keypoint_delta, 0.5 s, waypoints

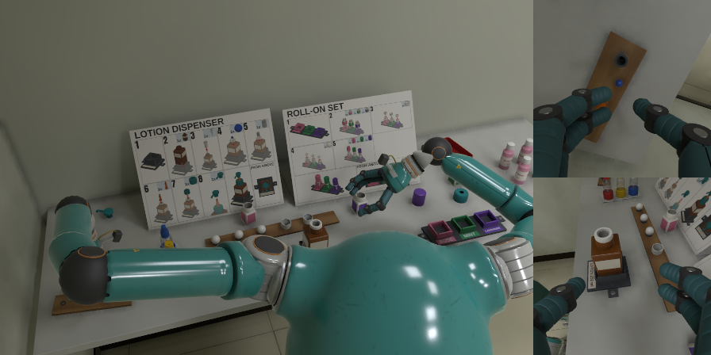R 213 888 999, -82 56 -12, -15 -1 99, 73, tips 0 -46 145, 12 45 147, -12 44 147. L -441 960 803, 0 100 2, 52 2 -86, 21, tips 0 20 145, 12 -18 147, -12 -18 146. Base. Camera 1058, -2 63 78, 100 3 0

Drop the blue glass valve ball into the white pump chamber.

R500500500501500496499500504t500500500i500500500m500500500 L500575505501500497496499505t500500500i500500500m500500500 B500500500
